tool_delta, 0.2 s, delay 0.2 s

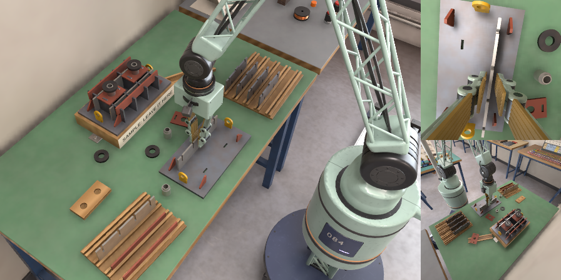R -3 1117 853, 0 100 0, -83 0 55, 19. Base. Camera 2001, 3 80 60, 100 -3 0

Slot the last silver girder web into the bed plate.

R500500489 B500500500
